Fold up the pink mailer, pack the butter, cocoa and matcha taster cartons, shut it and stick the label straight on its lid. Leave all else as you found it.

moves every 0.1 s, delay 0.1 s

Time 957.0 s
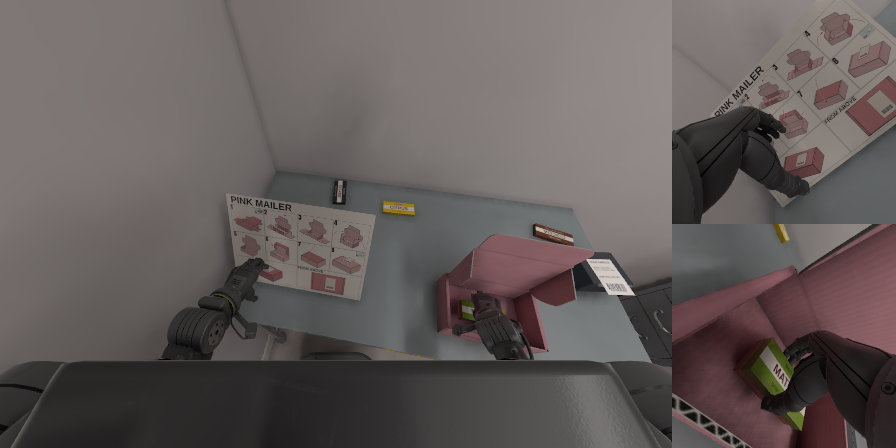C556 R605673287535593492524500597057t513505605i518574605m504575606r490570602l477570592e584605198 L449640301506596527478527406070t512502604i517420606m503419606r489419602l477421590e427608195 E500556

Rr500510500
Rr500502500l500504498
hold
hold
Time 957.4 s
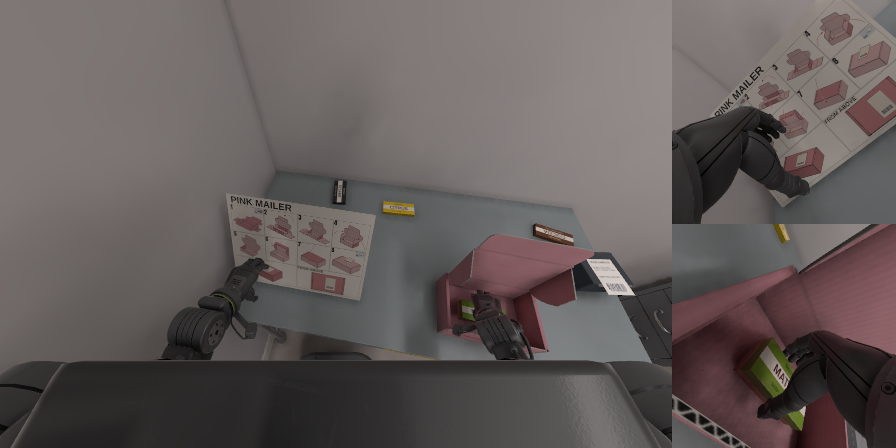C556 R605673287535593491524500597071t513498605i518581606m504581606r489583602l477581590e584605198 L449640301506596527478527406070t512502604i517420606m503419606r489419602l477421590e427608195 E500556

R500493500
R500483500
R499470499500502500500
R499458497500506500500
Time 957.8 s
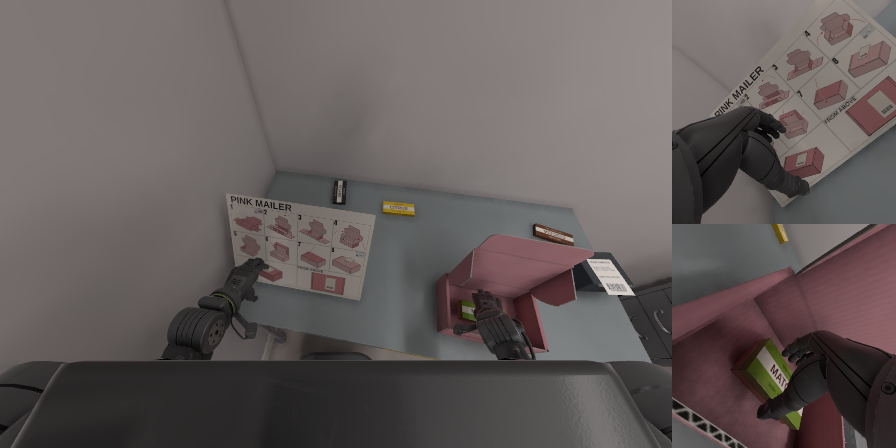C556 R605669287535593492524500597071t513497605i518581606m504581606r490582602l477579590e585604197 L449640301506596527478527406070t512502604i517420606m503419606r489419602l477421590e427608195 E500556

R499453490502511500500e498491485
R501456478506517501500
R504466467510521501500
R505476461512521501500
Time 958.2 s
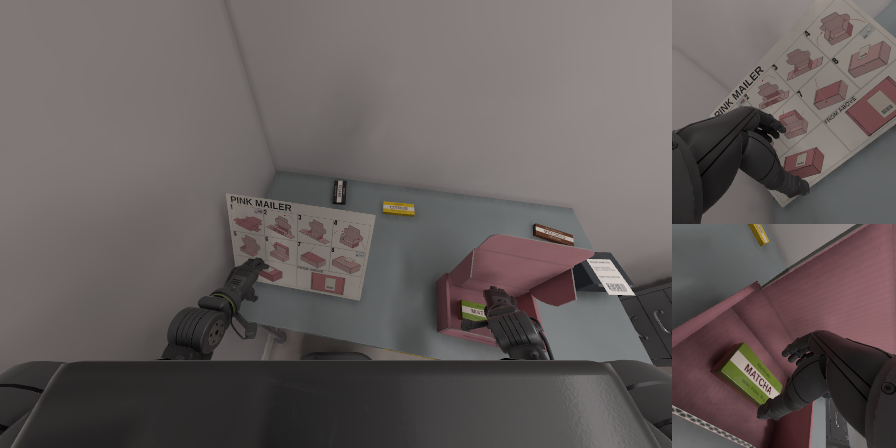C556 R605655283533594491536497593071t513497605i518581606m504581606r490581602l477579590e581600190 L449640301506596527478527406070t512502604i517420606m503419606r489419602l477421590e427608195 E500556

R506484462512518500500
R505490466510515500500
R504494475508511500500
hold
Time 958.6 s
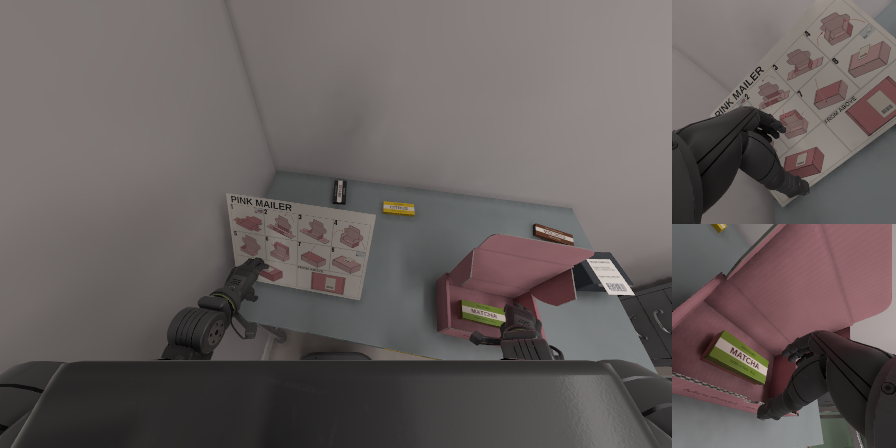C556 R606650272530595497554485583071t513497605i518581606m504581606r490581602l477579590e568596180 L449640301506596527478528406070t512502604i517420606m503419606r489419602l477421590e427608196 E500556

hold
R500500499
hold
R500500500
